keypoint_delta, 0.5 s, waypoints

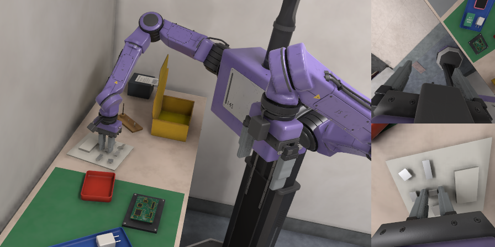R -168 891 1236, 0 100 0, -95 0 32, 25. L 218 443 617, 0 100 0, -50 0 87, 94. Base. Camera 918, 8 51 86, 99 -15 0

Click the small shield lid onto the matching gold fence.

R500501501476501507523500491 L500500500 B500500499
